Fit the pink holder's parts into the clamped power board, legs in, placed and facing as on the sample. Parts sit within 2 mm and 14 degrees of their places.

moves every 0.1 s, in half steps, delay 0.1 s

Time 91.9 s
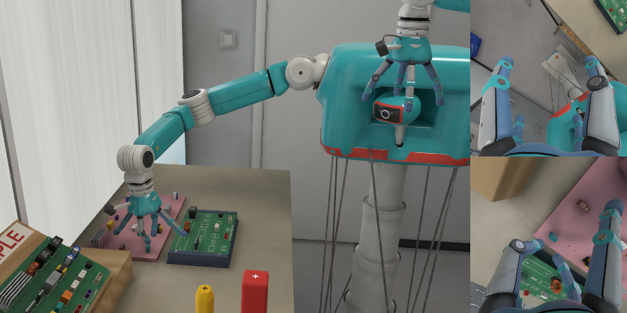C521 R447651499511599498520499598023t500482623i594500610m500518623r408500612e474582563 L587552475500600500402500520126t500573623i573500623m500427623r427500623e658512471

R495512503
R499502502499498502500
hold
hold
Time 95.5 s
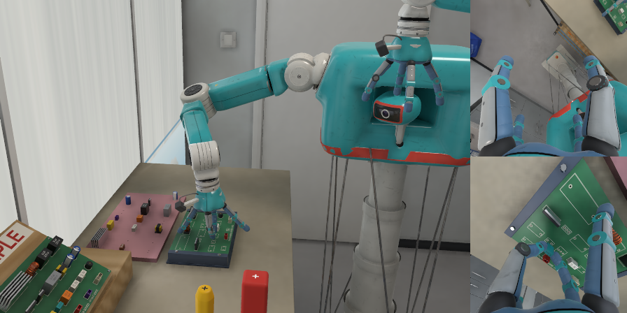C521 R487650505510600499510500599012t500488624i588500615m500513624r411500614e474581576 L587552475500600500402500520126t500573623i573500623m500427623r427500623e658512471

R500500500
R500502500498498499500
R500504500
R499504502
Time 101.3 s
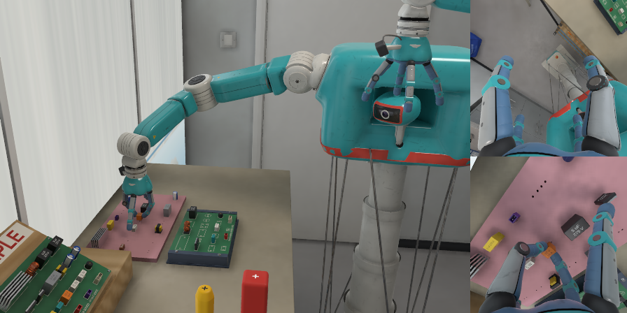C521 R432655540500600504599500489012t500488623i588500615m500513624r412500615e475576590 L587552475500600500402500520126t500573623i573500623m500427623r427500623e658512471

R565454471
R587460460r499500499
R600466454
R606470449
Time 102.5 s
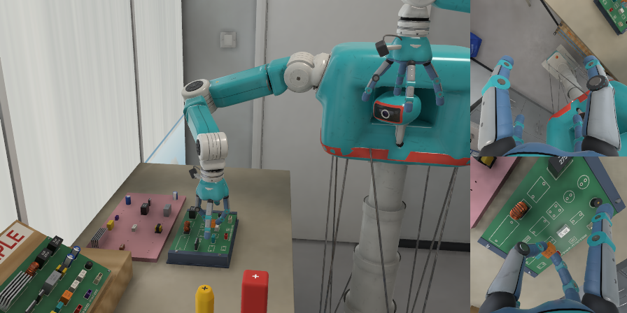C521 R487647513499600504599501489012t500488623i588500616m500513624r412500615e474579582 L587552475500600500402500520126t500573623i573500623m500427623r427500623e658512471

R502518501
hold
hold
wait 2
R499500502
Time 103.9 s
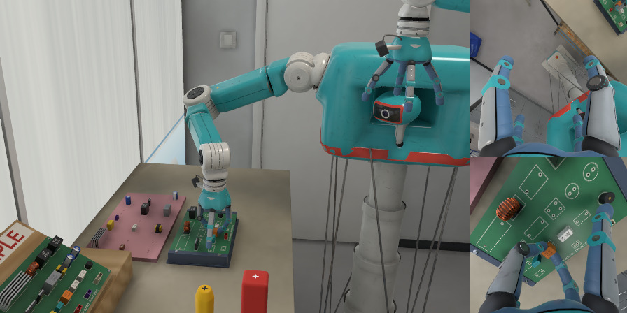C521 R488653513499600504599501489012t500488623i588500616m500513624r412500615e476584581 L587552475500600500402500520126t500573623i573500623m500427623r427500623e658512471

hold
hold
hold
R500500500500498500500t500501500i502500498m500497499
R502504501t500499500i501500500m500499500
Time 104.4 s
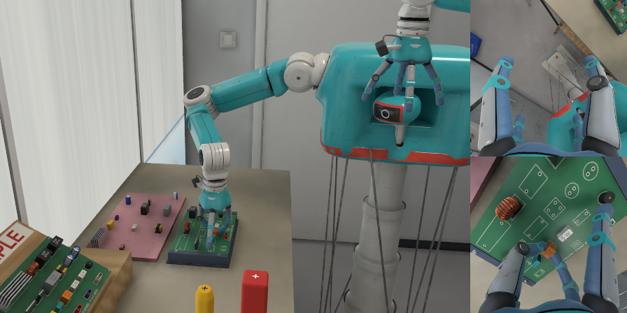C521 R488653513499600504599502489012t500488623i588500616m500513624r412500615e476584581 L587552475500600500402500520126t500573623i573500623m500427623r427500623e658512471

Rt500499500m500502500
Rt500497500i501500499m500503500
Rm500504500
hold
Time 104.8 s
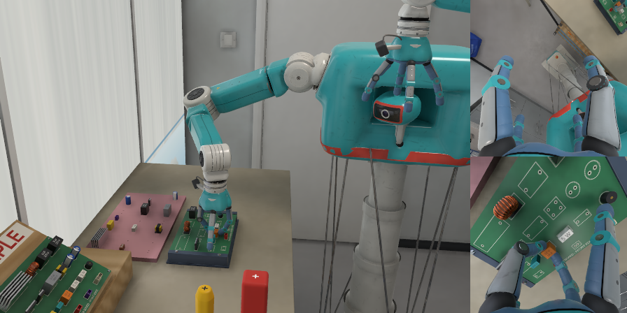C521 R488654513499600504599501489015t500486624i587500616m500514624r412500615e476584581 L587552475500600500402500520126t500573623i573500623m500427623r427500623e658512471

Ri504500497m500501500r496500497
Ri507500495r494500496
R499496502i507500495
R499484504499498502500i505500496r495500497
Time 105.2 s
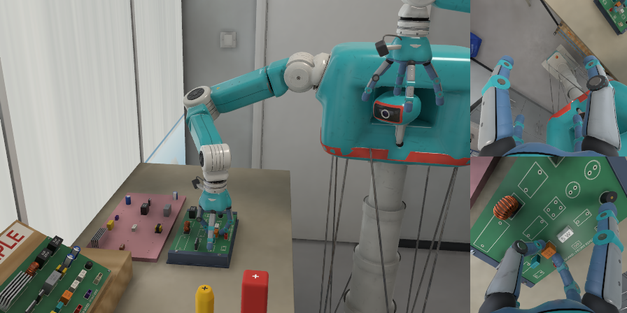C521 R488654513499600504599501489019t500484624i589500614m500517624r410500613e476584581 L587552475500600500402500520126t500573623i573500623m500427623r427500623e658512471

R494472506499492502500t500497499m500502499
R477468524498474499500t500488499i502500498m500511499
R457468545498450499500r499500499e490434543
R440474564496428499500t500491500m500509500r498500498e493412557
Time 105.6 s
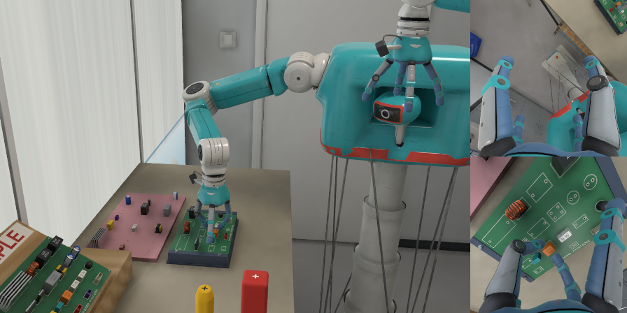C521 R486649515498600503600502499025t500480623i595500610m500519623r405500610e475579583 L587552475500600500402500520126t500573623i573500623m500427623r427500623e658512471

R428480575497414497500i502500498e500406561
R425486578497410497500e507416553
R426492574497410497500e511432544
R427498572499412497500
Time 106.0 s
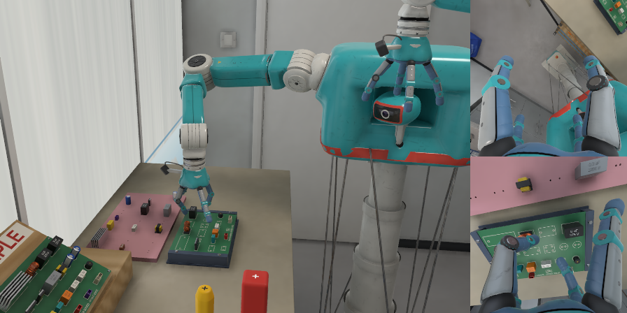C521 R471645530499600500584500555042t500472623i595500610m500528623r406500610e475560595 L587552476500600500402500520126t500573623i573500623m500427623r427500623e658512471

R429504571498414499500
R435510569499420497500
R442514560501430498500
R458520543501448498500
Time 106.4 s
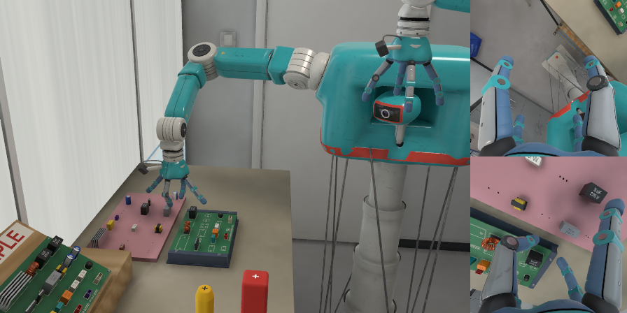C521 R458646543502600499542500591043t500472623i595500610m500528623r406500610e478555603 L587552475500600500402500520126t500573623i573500623m500427623r427500623e658512471

R479524525500472500500
R492520510500488500500
hold
hold
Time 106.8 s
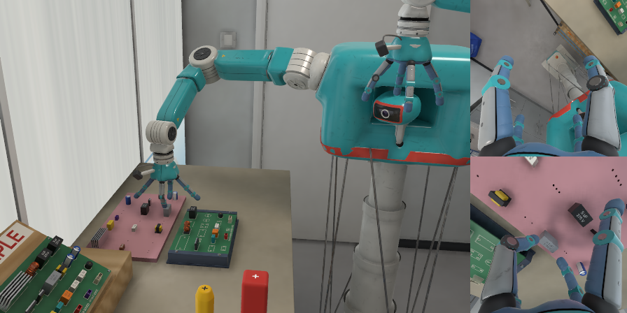C521 R450651551503600500510499599043t500472623i595500610m500528623r406500610e478558604 L587552475500600500402500520126t500573623i573500623m500427623r427500623e658512471

hold
hold
R500498500
hold
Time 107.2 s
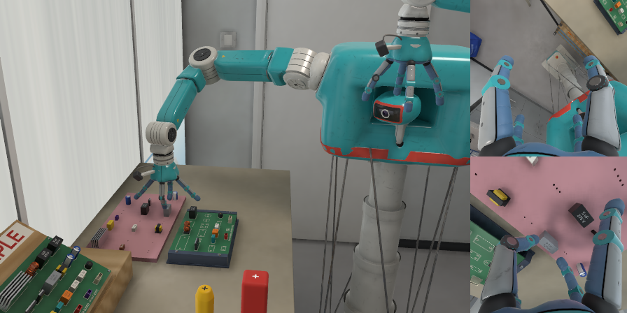C521 R450651551503600500510499599043t500472623i595500610m500528623r406500610e478558604 L587552475500600500402500520126t500573623i573500623m500427623r427500623e658512471

hold
R500506500
R499514497499498502500t500504500i502500498m500496500
R499516497t500505500
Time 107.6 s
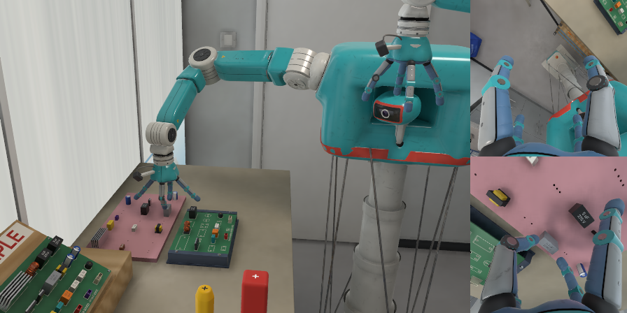C521 R450652551503600500510499599043t500472623i595500610m500528623r406500610e478558604 L587552476500600500402500520126t500573623i573500623m500427623r427500623e658512471

R500512500t500505500m500495500
R501506503t500505500m500495500
R501502503t500505500m500495500
Rt500502499i502500499m500497499r499500499
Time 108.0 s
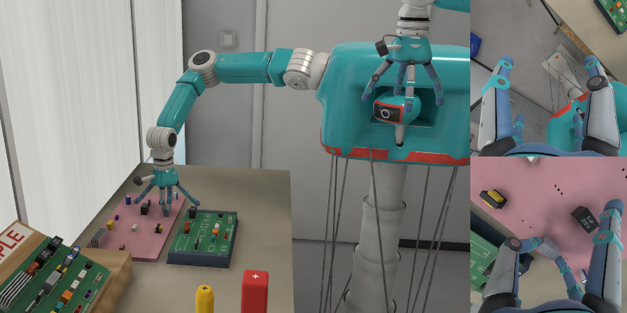C521 R450655551503600500509499600034t500477623i594500610m500524623r406500610e478561603 L587552475500600500402500520126t500573623i573500623m500427623r427500623e658512471

Rt500502498i499500500m500496498r501500500
Ri499500501r501500501
Ri496500503r501500501
R500498500i495500504m500497499
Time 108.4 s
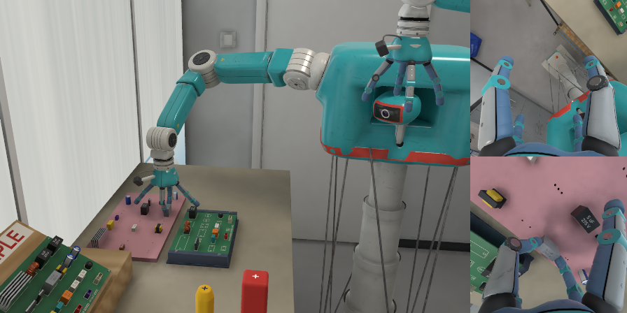C521 R450655551503600500509499600033t500477623i594500611m500523623r408500612e478561603 L587552475500600500402500520126t500573623i573500623m500427623r427500623e658512471

Ri497500503
Ri497500502
R500488500
R503478499
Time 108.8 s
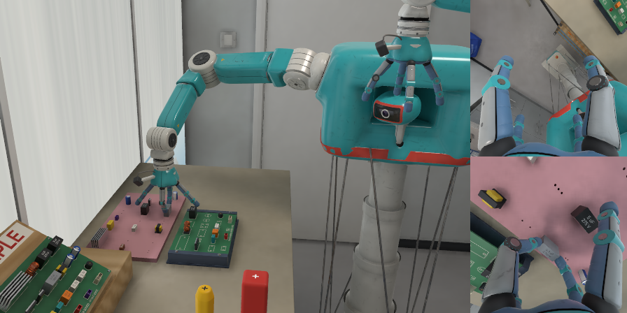C521 R450655551503600500509499600033t500477622i590500614m500523623r408500612e478561603 L587552475500600500402500520126t500573623i573500623m500427623r427500623e658512471

R511466487
R524458474
R541456453
R557458433501500498500
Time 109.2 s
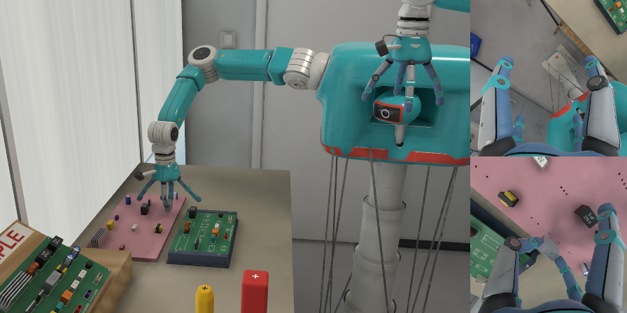C521 R453649548502600500509500600033t500477622i588500615m500523623r408500612e478556603 L587552476500600500402500520126t500573623i573500623m500427623r427500623e658512471

R567462419
R573470415
R571480416
R564490423e482528447
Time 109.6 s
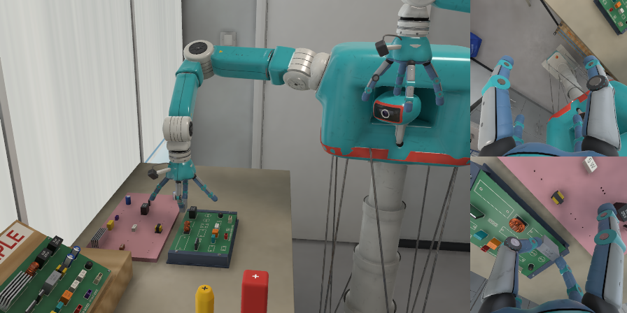C521 R466642531503600500509499600033t500477622i588500615m500523623r408500612e474552593 L587552475500600500402500520126t500573623i573500623m500427623r427500623e658512471

R553508438499502497500e491558463 Le500502500
R539526454e496572473
R521532475498500499500e501556485
R509530492e503536492
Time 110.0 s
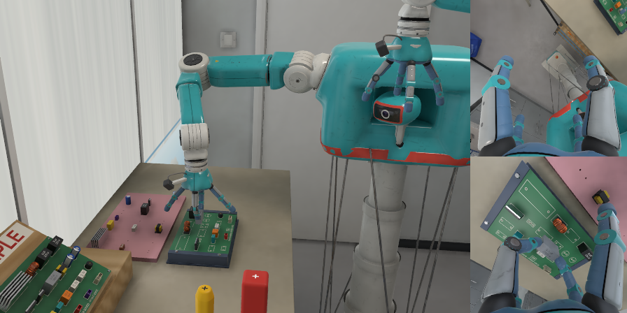C521 R477643518503600500510499599033t500477622i588500615m500523623r408500612e471562584 L587552475500600500402500520126t500573623i573500623m500427623r427500623e658512471

R502516501
hold
hold
R500498500
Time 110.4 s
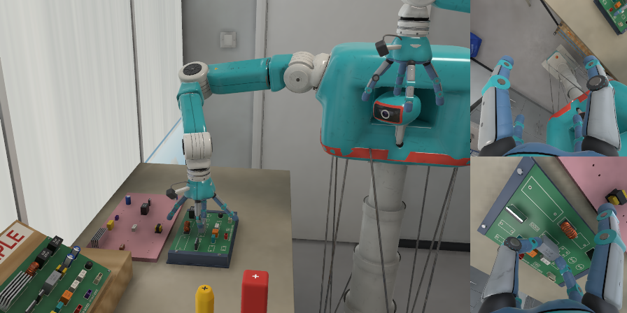C521 R479648516504600500510500599033t500477622i588500615m500523623r408500612e472567583 L587552475500600500402500520126t500573623i573500623m500427623r427500623e658512471

hold
hold
R499498502
hold
hold
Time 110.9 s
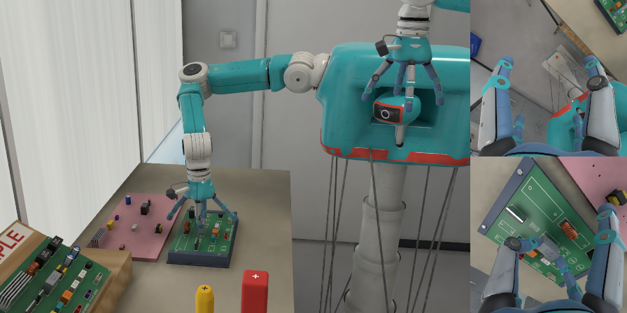C521 R479648516504600500510500599033t500477622i588500615m500523623r408500612e472567583 L587552475500600500402500520126t500573623i573500623m500427623r427500623e658512471

R499498502
R499500502501500503500
R499502502
R501502503
R499504502
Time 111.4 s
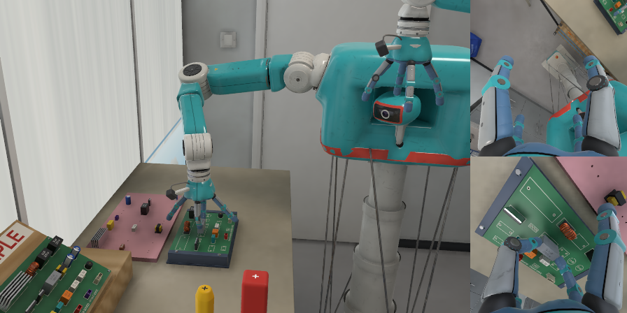C521 R479649516502600500510499599033t500477622i588500615m500523623r408500612e472567583 L587552475500600500402500520126t500573623i573500623m500427623r427500623e658512471

R500506500
hold
R502500501
R501498503
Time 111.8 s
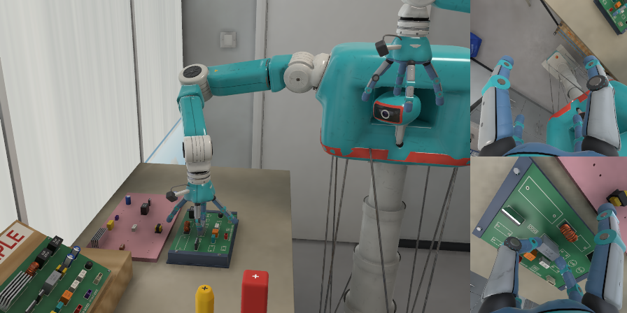C521 R478650516503600500510499599033t500477622i588500615m500523623r408500612e472568583 L587552475500600500402500520126t500573623i573500623m500427623r427500623e658512471

hold
hold
hold
R500500500t500501500m500498499
R499504502t500501500m500499500
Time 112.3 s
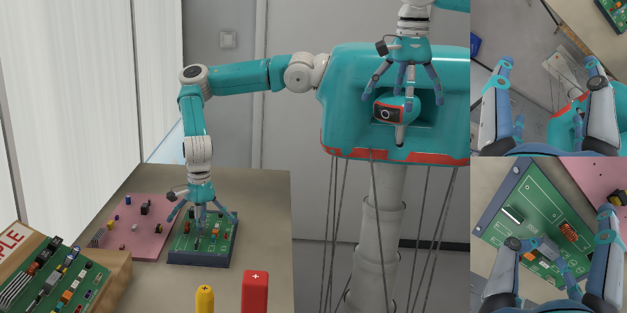C521 R479650516502600500510499599033t500477622i588500615m500523623r408500612e472568583 L587552475500600500402500520126t500573623i573500623m500427623r427500623e658512471

R501502503t500499500m500501500
Rt500498500m500502500
hold
hold
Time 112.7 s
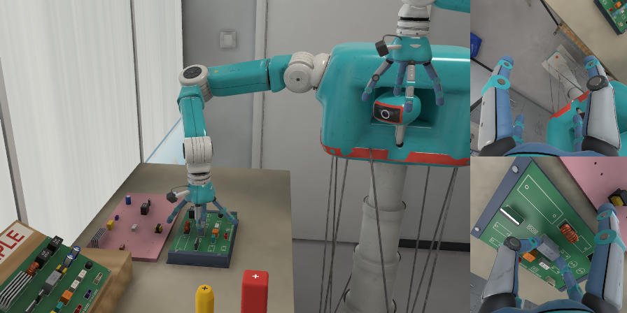C521 R479651516502600500510499599036t500475623i588500615m500525623r408500612e472569583 L587552475500600500402500520126t500573623i573500623m500427623r427500623e658512471

Ri503500498m500502500r498500499
Rt500499500i505500496r497500498
R500496500t500504500i508500494m500496500r496500496
R497484501501504498500
R490472503500514500500t500504500
